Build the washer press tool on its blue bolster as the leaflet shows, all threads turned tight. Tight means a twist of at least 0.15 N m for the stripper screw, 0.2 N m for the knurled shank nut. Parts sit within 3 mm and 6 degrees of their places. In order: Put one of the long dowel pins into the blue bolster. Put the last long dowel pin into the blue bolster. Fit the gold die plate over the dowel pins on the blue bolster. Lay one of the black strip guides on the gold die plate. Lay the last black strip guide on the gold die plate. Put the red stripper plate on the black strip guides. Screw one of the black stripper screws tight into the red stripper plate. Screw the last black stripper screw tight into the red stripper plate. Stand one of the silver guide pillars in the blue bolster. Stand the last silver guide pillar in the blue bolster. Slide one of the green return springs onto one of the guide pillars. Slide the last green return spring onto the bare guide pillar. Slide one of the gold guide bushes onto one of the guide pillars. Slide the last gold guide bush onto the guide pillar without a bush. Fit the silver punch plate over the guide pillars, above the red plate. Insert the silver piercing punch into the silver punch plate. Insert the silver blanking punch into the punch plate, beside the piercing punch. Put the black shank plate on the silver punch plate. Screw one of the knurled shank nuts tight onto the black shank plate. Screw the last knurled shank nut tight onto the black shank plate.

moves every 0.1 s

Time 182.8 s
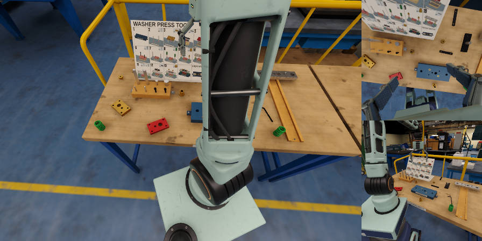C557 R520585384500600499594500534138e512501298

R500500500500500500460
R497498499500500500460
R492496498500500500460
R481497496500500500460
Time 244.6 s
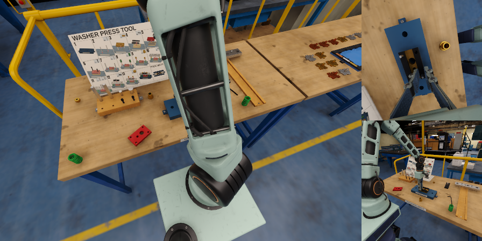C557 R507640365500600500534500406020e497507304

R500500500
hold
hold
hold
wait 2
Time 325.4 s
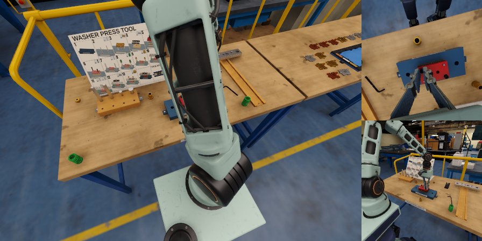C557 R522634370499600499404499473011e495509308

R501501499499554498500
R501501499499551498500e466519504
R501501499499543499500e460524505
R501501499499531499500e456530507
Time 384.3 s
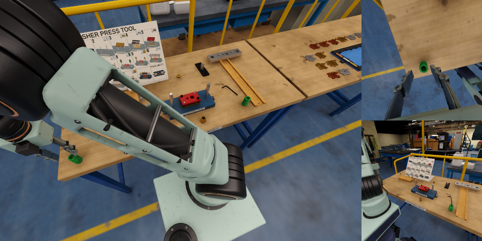C557 R390635297500600500594500534056e463519279

R505513502
R504518501
R502519500
R501516500
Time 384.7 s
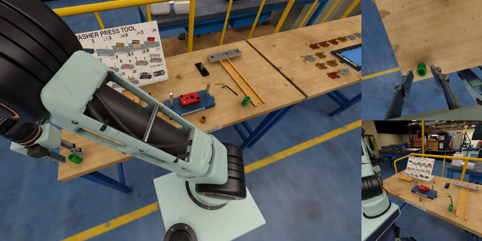C557 R392642298500600500594500534056e461520280

R500510501
R500505500
R500502500
hold
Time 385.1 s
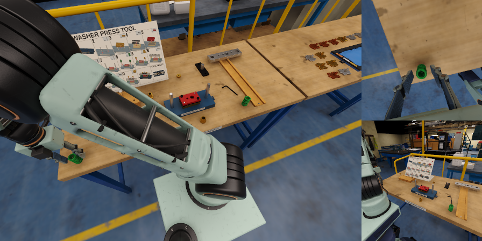C557 R392644298500600500594500534056e460522280

R500500500500500500466
R500500500
hold
hold
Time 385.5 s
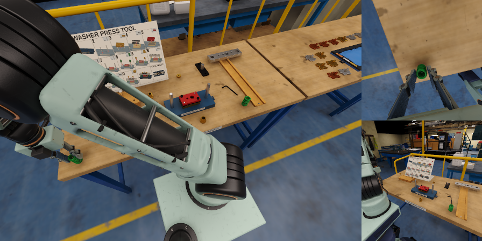C557 R392644298500600500594500534030e460522280

hold
hold
hold
hold
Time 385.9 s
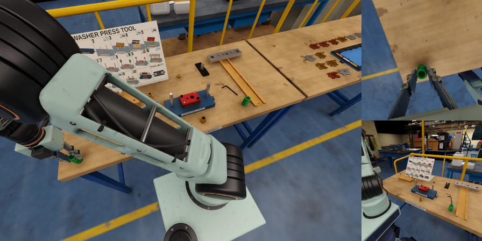C557 R392644298500600500594500534030e460522280

R500493500
R500484500
R502470501
R503458502
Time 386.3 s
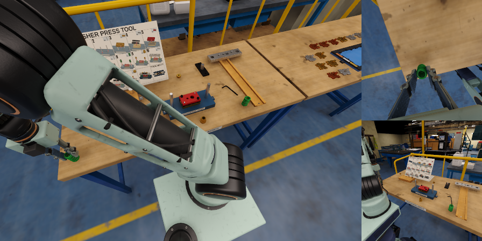C557 R392635298500600500594500534030e463519280

R508450505
R513448509
R520452514
R527457518
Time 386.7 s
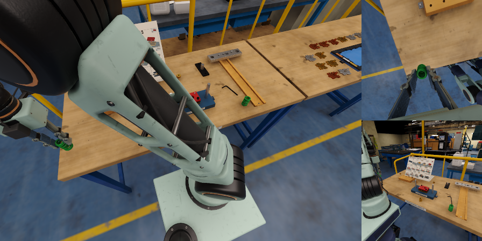C557 R399613303499600500594501534030e475510279

R535467523
R541476528
R544487530
R545495531
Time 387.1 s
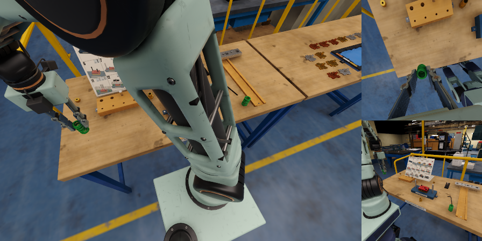C557 R417604315499600500594501534030e490503281

R545499531
R546500531
R547500532
R546500531
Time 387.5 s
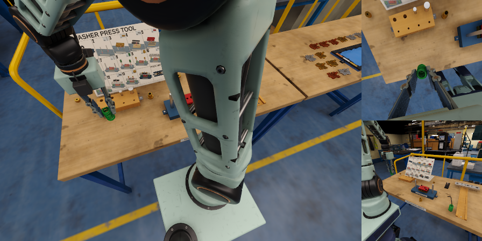C557 R437605328499600499594501534030e501499281

R545500531
R546499531
R546499531
R546500531
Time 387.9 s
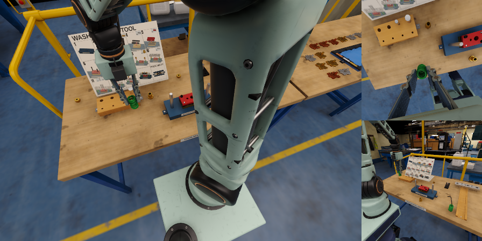C557 R457604342499600499594501534030e509498282

R545500531
R545500531501500499500
R545501531
R544503530
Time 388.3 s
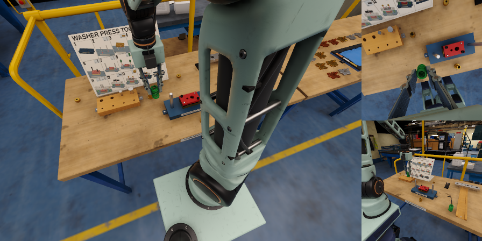C557 R477605355499600499594501534030e512498284

R539504526
R531506521
R520509514e493502508
R511511508
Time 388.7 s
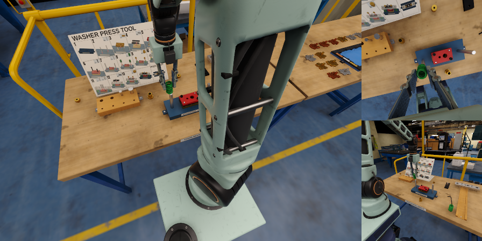C557 R488608363499600499594501534030e511499288

R504509503
R501504500
R500501499
hold
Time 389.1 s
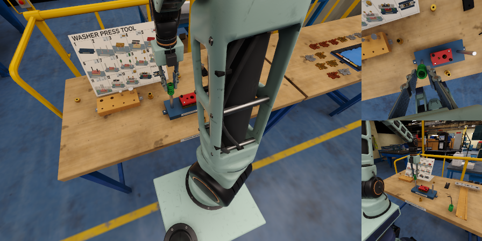C557 R489610363500600500594500534030e510499289

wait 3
R500501501
R500503501
R500506501
R501508500
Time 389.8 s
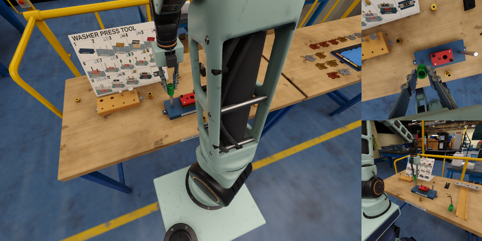C557 R489612364500600500594500534030e509499289

R501510500
R500512500
R500518500
R500524500
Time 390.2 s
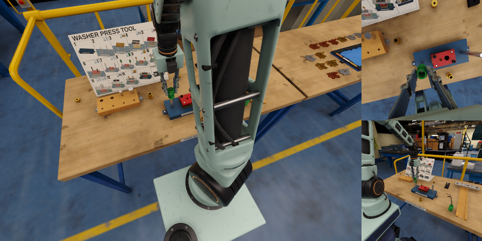C557 R489619364500600500594500534030e507500292

R499528500
R499528500
R500527499
R501525500
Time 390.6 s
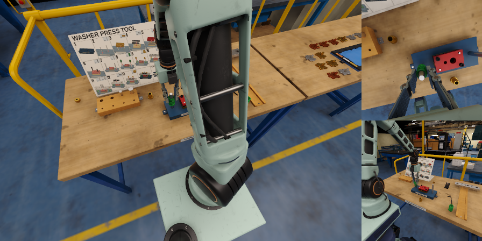C557 R489631364500600500594500534030e502503298

R500520500
R500514500
R500508500
R500504500
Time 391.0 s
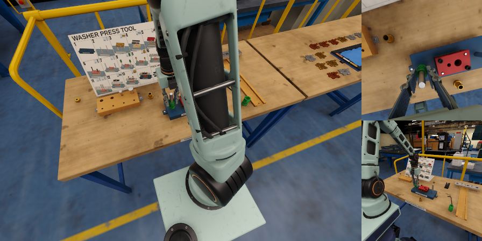C557 R489637364500600500594500534030e499505302

hold
hold
hold
R500501500500500500512
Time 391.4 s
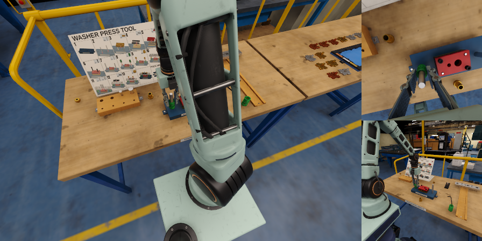C557 R489637364500600500594500534030e499505302

R500500500
hold
hold
hold
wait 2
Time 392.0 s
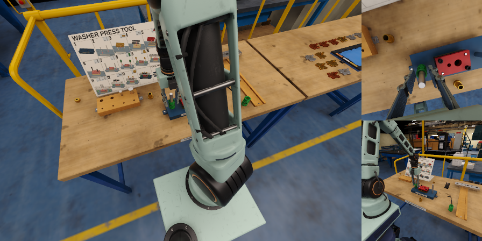C557 R489637364500600500594500534042e499505302

R500493500
R500484500
R501471500
R503459500499500500513
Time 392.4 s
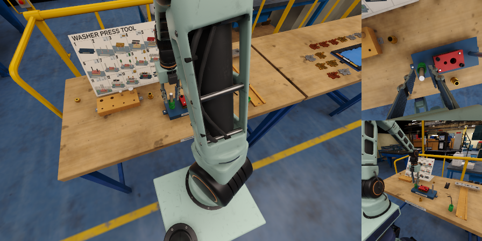C557 R489628364500600500594500534042e502503298

R509451500
R516451501500500500500
R526454503
R536460504
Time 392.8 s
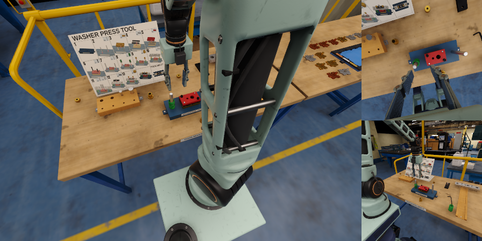C557 R498607365499600500594501535055e512498288

R545472505
R552481506
R553491506
R555497506
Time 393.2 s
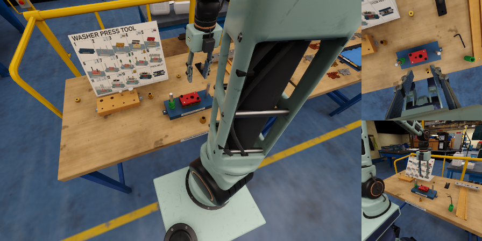C557 R520600367499600500594501535055e518497285

R555500506
R555500506
R555500506
R555500507e498505520
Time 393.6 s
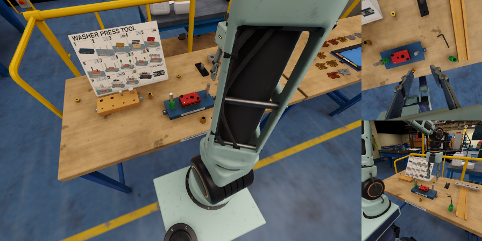C557 R544600370498600499594502534055e519499291

R555500506
R555502506500500498500
R555506506
R553512506
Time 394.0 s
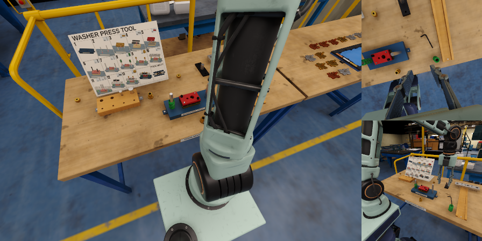C557 R568602373499600499594501534055e520502303

R547523506
R542533505
R533541504
R522544503
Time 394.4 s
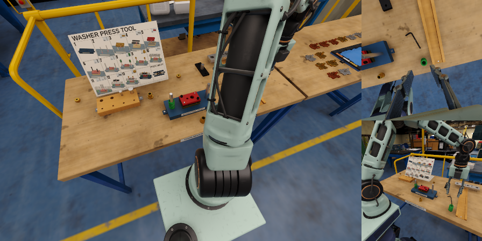C557 R584617374499600499594501534055e527509317

R512543502
R505538501e504513518
R502529500
R500520501
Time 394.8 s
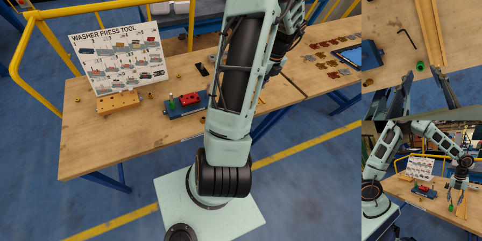C557 R587631375500600499594501534055e530515326

R500512500
R500505500
hold
hold
R500500500
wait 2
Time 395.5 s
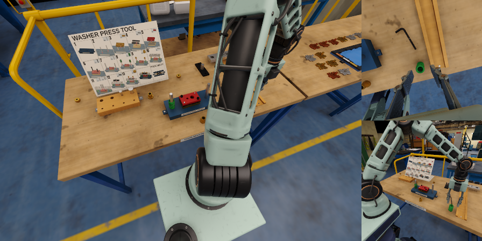C557 R587634375500600500594500534055e530516327

R498503500
R497507499
R497513499
R497518499
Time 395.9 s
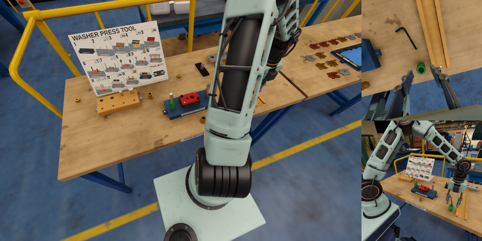C557 R586637375500600500594500534055e530517328

R498519500
R499516500
R500510500
R500505500
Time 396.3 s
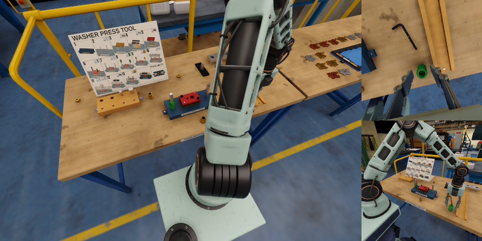C557 R585644374500600499594500534055e531520331

hold
hold
R500500500501500500467
hold
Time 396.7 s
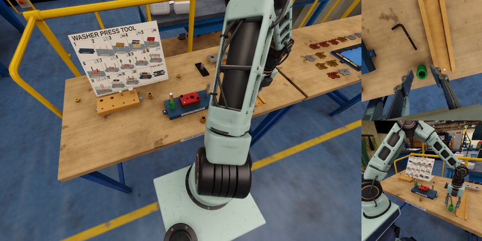C557 R585644374500600500594500534052e532520331

R500500500500500500500
hold
hold
hold
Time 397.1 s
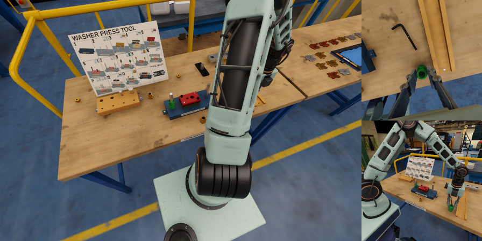C557 R585644375500600500594500534031e532520331

hold
hold
R500494500
R500485500
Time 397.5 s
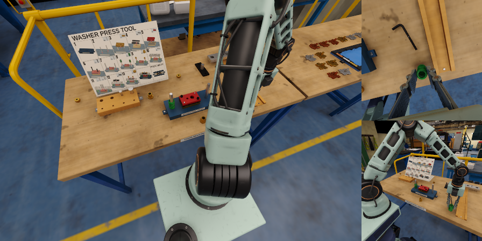C557 R585642374500600500594500534031e531519330

R499471500
R497460500
R493451501e487483480
R489450501
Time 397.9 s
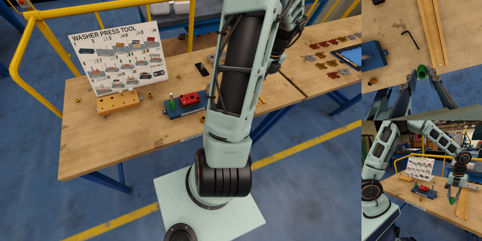C557 R583624375500600501594500534031e528513323

R481453501
R473456502
R462464504
R455475505
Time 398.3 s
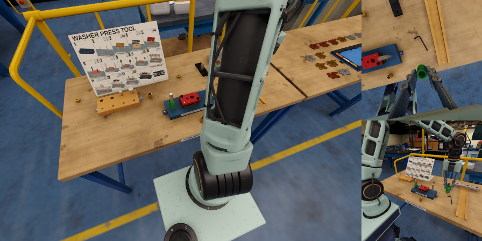C557 R570607376500600501594499534031e522506311

R450486506
R448494506
R449500506
R450503506
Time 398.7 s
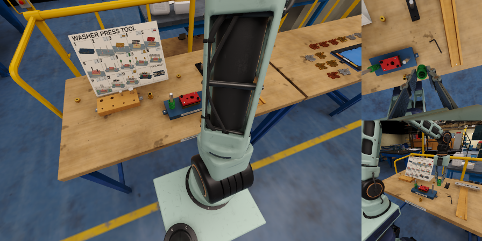C557 R548605378501600500594499534031e516503304

R455504505
R463506504
R476510503e491502502
R488512502e492503505
